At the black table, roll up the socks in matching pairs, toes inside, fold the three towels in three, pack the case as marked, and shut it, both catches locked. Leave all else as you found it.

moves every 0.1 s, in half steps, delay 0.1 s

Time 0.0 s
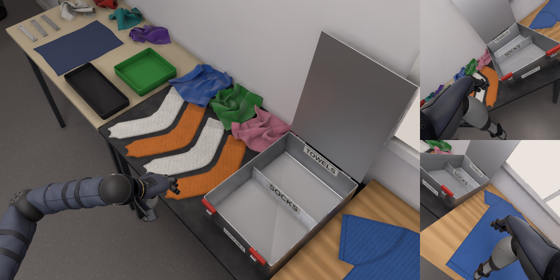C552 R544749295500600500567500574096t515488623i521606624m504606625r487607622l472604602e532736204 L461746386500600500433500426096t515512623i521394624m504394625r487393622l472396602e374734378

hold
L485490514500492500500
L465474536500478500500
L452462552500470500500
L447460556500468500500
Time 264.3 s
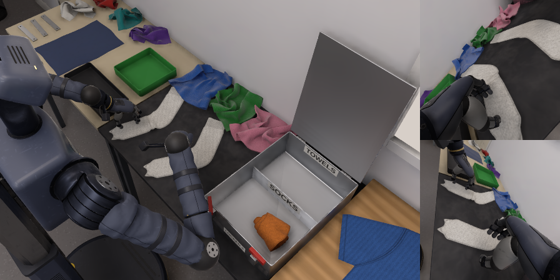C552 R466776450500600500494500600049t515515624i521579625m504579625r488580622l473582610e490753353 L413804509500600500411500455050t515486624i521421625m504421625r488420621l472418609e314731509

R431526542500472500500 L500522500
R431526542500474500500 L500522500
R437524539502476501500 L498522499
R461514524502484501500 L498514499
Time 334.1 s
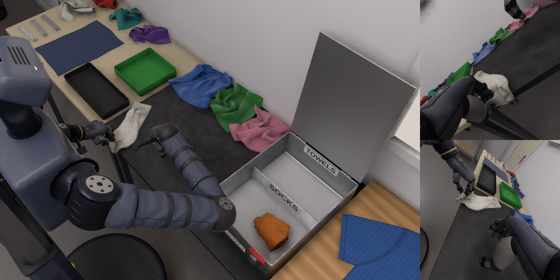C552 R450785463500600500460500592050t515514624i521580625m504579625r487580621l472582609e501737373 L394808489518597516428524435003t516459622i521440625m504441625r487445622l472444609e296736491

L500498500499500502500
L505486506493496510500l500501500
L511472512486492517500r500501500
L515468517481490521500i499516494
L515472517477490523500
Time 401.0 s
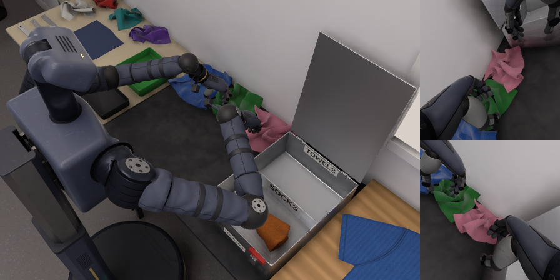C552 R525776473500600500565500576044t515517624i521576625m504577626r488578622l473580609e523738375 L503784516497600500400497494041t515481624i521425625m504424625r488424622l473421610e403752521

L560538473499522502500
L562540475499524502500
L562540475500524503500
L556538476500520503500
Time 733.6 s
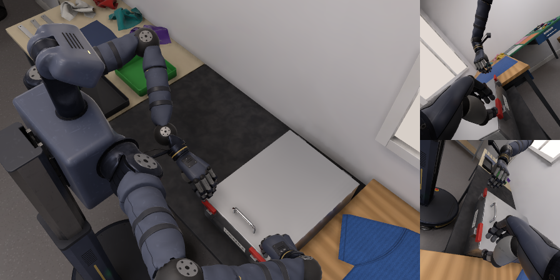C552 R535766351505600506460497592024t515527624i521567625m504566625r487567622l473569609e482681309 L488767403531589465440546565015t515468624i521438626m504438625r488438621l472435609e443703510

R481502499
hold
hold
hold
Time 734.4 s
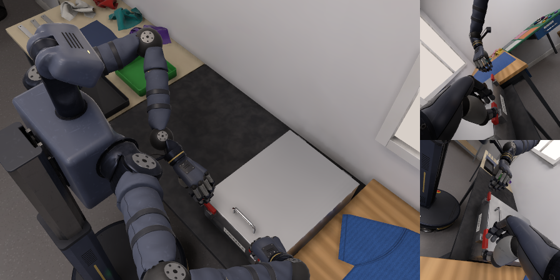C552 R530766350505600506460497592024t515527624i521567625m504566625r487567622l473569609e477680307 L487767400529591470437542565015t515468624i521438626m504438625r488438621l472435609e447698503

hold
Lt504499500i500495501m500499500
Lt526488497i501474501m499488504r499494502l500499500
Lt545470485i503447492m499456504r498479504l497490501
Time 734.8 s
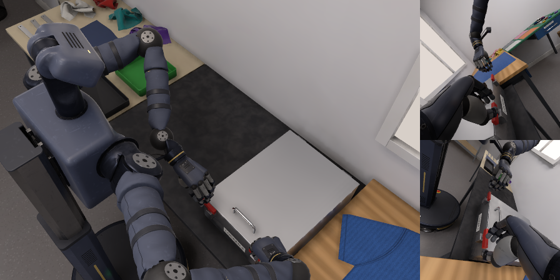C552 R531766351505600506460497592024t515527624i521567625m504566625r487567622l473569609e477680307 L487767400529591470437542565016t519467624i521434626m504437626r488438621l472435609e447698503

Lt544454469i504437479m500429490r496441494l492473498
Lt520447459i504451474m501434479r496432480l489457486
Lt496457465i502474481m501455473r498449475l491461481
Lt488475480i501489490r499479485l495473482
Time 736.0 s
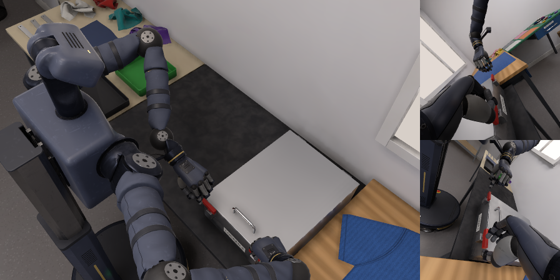C552 R531766351505600506460497592024t515527624i521567625m504566625r487567622l473569609e477680307 L487767400529591470437542565000t529449584i517448626m506456578r490460574l477461568e447698503

Lt496502498i500504499r500500494l501500495
Rt504502500i500504501m500501501 Lt498502499
Rt527513498i501523501m500513504r500505501
Rt546532485i504552491m500536504r498527502l497509500
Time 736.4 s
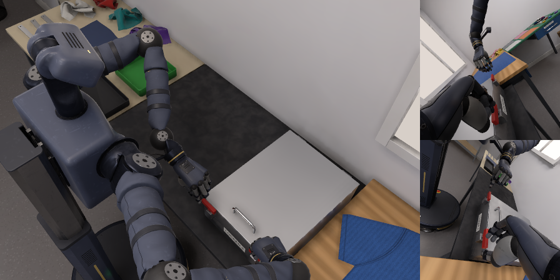C552 R531766351505600506460497592025t518528625i521570626m504567626r487567622l473569609e477680307 L487767400529591470437542565000t522455581i517452625m506457574r490460567l478461560e447698503

Rt545549469i505559480m500566490r496555493l492526495
Rt520556458i504543477m500565478r496564478l489542485
Rt494547462i502522484l492538481
Rt489526478i501509492
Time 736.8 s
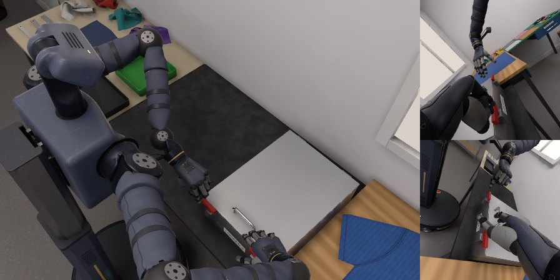C552 R531766351505600506460497592036t570586588i526634606m504640614r483631610l463605600e477680307 L487767400529591470437542565000t521456581i517452625m506457574r490460566l478461560e447698503

Rt493508494i499500501m501502498l500507494
Rt499493506i494481515m500478514r500492506l500500499
Rt494478513i490449526m500431514r502455519l501482510
Rt483465512i493424519m501405481r505414500l509441509
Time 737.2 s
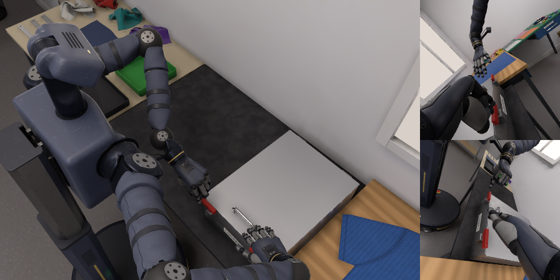C552 R531766351505600506460497592017t559597579i522626613m504632619r483634608l461617591e477680307 L487767400529591470437542565000t521456581i517452625m506457574r490460566l478461560e447698503

Rt470457502i497433506m502428453r506416461l515426480
Rt473465495i501462497m502470456r505452447l512447459
Rt482479494i501486497l509482464
Rt490490497i500494498m500499494
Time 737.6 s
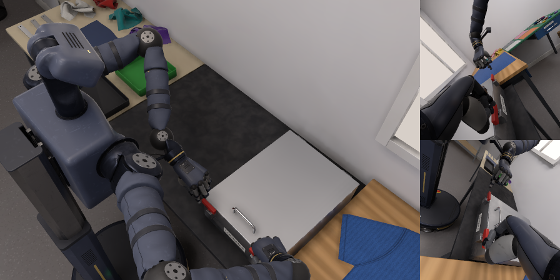C552 R531766350505600506460497592000t529550585i517552626m506544578r490540572l476539568e477680307 L487767400529591470437542565000t521456581i517452625m506457574r490460566l478461560e447698503

Rt497498498m500500498r500500497l501500495
R499510502t498498499i500498500 L502510501
R497530505t499499498m500500499 L504528501e498548510
R494544508 L507542500e494572513
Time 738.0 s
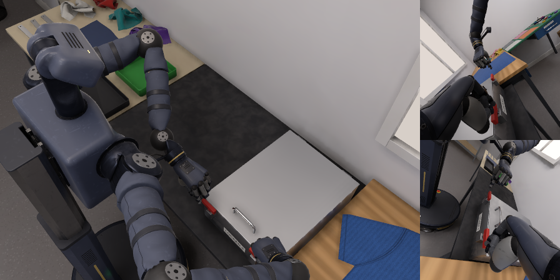C552 R530768351505600506460497592000t522545582i517549625m506544575r490540566l478539560e477680307 L487768400529591470437542566000t521456581i517452625m506457574r490460566l478461560e447699503

R495548511t499500499 L507546500e492574511
R501536508 L507536505e490556510
R509516504 L505518511e489534512
R517502504 L506502516e489514516
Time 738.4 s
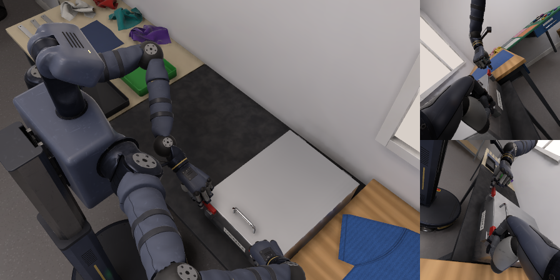C552 R530776352504600506460497592000t521544580i517547624m506544574r490540566l478539559e481683308 L489776401529591470437542565000t521456581i517452625m506457574r490460566l478461560e446713505

R517498507 L506500519e487512518
R518500510 L511500520e489508516
R518500513 L513500519e491504513
R517500514 L516500516e493504510
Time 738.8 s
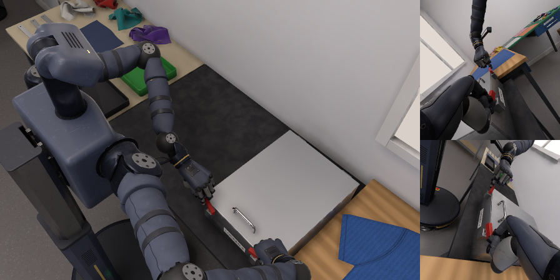C552 R534776354505600506460497592000t521544580i517547624m506544574r490540566l478539559e484685308 L490776404529591470437542565000t521456581i517452624m506457574r490460566l478461560e443715508

R516500516 L520500514e493506510
R512500518 L520500509e497504505
R510500521i499502501 L521500508e499502502
R507500522i499503501 L519500504i500498501e500504500
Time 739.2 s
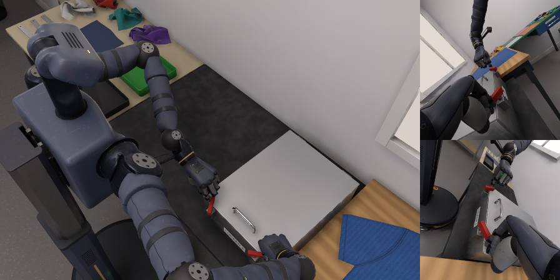C552 R537776357505600506460497592000t521544580i517546624m506544574r490540566l478539559e487687309 L494777407529591470437542565000t521456581i517453624m506457574r490460566l478461560e442716510

R503500519 L522500500e502508494
R500500517 L518500498e502510494
R500500514 L514498498e501510496
R499500509 L507500497i499497501
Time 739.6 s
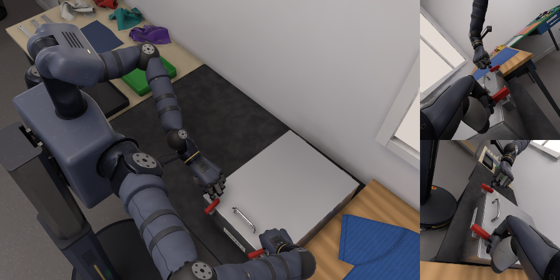C552 R538776361505600506460497592000t521544580i517548625m506544574r490540566l478539559e488687310 L498777407529591470437542565000t521456580i518454624m506457574r490460566l478461560e442718509

L503500500
Li499496501
Li499495502
hold
hold
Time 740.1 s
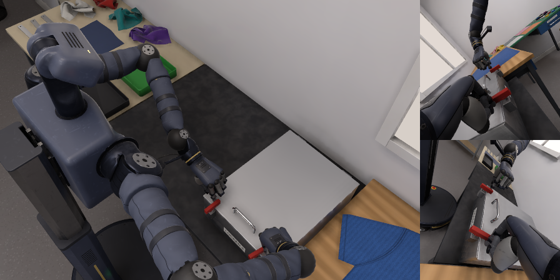C552 R537776362505600506460497592000t521544580i517548625m506544574r490540566l478539559e489688310 L499777407529591470437542565000t521456580i517454624m506457574r490460566l478461560e442718509

hold
R502500501 Li499496501
hold
Li499497501
Li499495502
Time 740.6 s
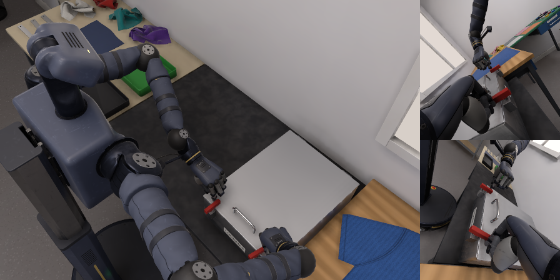C552 R538776362505600506460497592000t521544580i517548625m506544574r490540566l478539559e489688310 L499776407529591470437542565000t521456580i518454624m506457574r490460566l478461560e442718509

hold
R499500502i500501500 Li499496501
R498500503 Li499494502
R497500505i500501500
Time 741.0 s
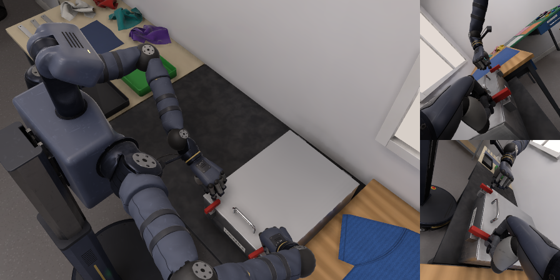C552 R537776362505600506460497592000t521544580i517547624m506544574r490540566l478539559e489688310 L499776407529591470437542565000t521456580i517454624m506457574r490460566l478461560e442718509

R497502505
R497502505
Ri500501501 Li499494502
R499500502
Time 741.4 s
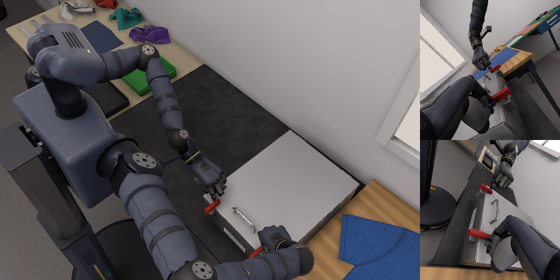C552 R537776363505600506460497592000t521544580i518547624m506544574r490540566l478539559e489688310 L499777407529591470437542565000t521456580i517453624m506457574r490460566l478461560e442718509

Li498493502
hold
Ri499502501 L500498500
R505498493 L497496505
R511494488 L490494510i498493502e490504515
R514492483i500501500 L485492514e486510517
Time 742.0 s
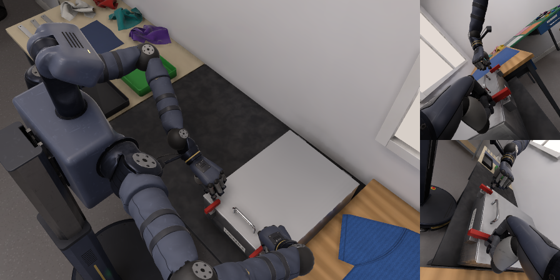C552 R537776363505600506460497592000t521544580i517548625m506544574r490540566l478539559e489688310 L499776408529591470437542565000t521456580i517451625m506457574r490460566l478461560e442718510

R516488484 L483490517i499500500e484506520
R521474483 L485474526i501505499
R528458481i500502501 L484458533
R534450480i500502501 L485450536i501504499
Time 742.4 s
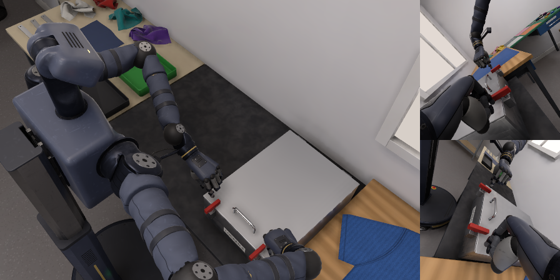C552 R541773360505600506460496592000t521544580i518546624m506544574r490540566l478539559e489688310 L495773412529591470437542565000t521456580i517448626m506457574r490460566l478461560e438718515

R535448478 L484448537
R543452474500506500500 L485452553499494502500
R553456469498514499500 L485454570499488502500
R557458467498516499500e507504505 L484456579500484500500e445456552
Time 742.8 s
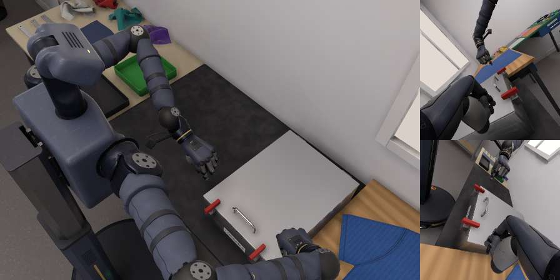C552 R549762354505600506461496592000t521544580i518548625m506544574r490540566l478539559e489688310 L492763421530591470436542564000t521456580i517452625m506457574r490460566l478461560e433707522

R557456467496516499500e520510509 L483456581500484500500e440454548
R558456465496516499500 L484458579500484500500e436452543
R557458467498516499500 L485458577500484500500e434454539
R558458465498516499500 L487456579502484501500
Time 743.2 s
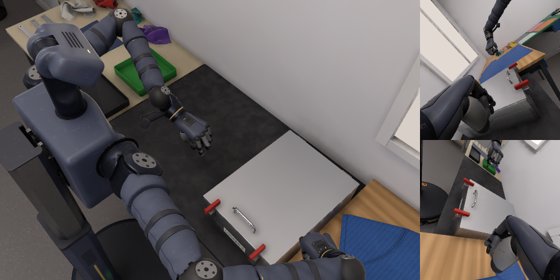C552 R561753347506600503473498596000t521544580i518548625m506544574r490540566l478539559e494691312 L489753438533590473429543556000t521456580i517452625m506457574r490460566l478461560e420698533

R554460467497516498500 L487458574502484501500
R533478481 L490476546
R512492494498504499500 L496492517
L500500500500500500500
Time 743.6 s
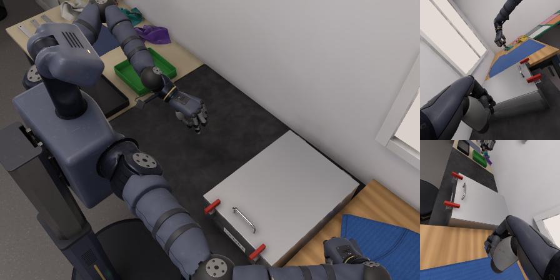C552 R572746341507600502483500598000t521544580i518548625m506544574r490540566l478539559e499694315 L486745452536591477423542549000t521456580i517452625m506457574r490460566l478461560e407690539

L501500498
hold
Lt500499508i499491502m500500504r500500501
Lt498507527i499478504m499497520r500502513l500502505
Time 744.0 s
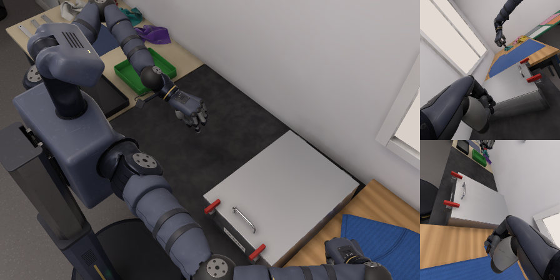C552 R572746341507600501483500599000t521544580i518548625m506544574r490540566l478539559e499694315 L486745452536591477423542549000t521456580i517452625m506457574r490460566l478461560e406690539

Lt496530541i501458503m498477541r499489539l500499526
Lt495553532i502452499m498445543r497453552l497475545
Lt496547514i502468497m499449527r498436538l492441537
Lt498525501i503481496m500465508r499454514l493441515
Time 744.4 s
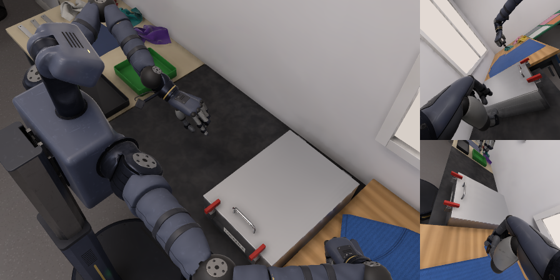C552 R572746341507600501483500599000t521544580i518548625m506544574r490540566l478539559e499694315 L486745452536591477423542549047t517485623i518413629m504432618r489447609l477459590e406690539

Lt499509498m500484500r500480499l498462495
Lr500490498l501487495
Ll501494497
hold
